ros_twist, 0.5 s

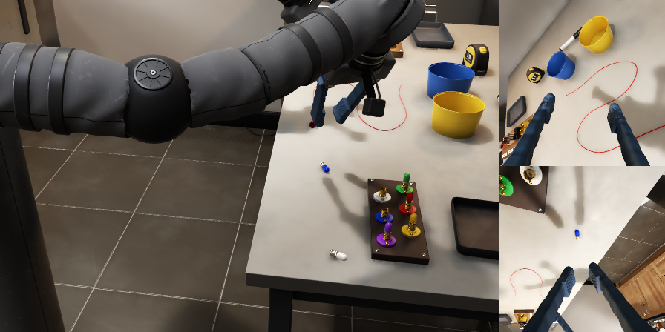R 571 172 112, -27 44 -86, -85 -52 0, 24. L 584 456 135, 69 27 -67, -38 -65 -65, 90. Camera 624 -707 547, -18 83 -53, 98 22 1

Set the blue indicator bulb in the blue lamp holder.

right_twist: {linear: {x: -0.001, y: 0.001, z: -0.072}, angular: {x: 0.00, y: 0.00, z: -0.11}}
right_gripper: {position: 0.024}
left_twist: {linear: {x: 0.000, y: 0.000, z: 0.000}, angular: {x: 0.00, y: 0.00, z: 0.00}}
left_gripper: {position: 0.090}
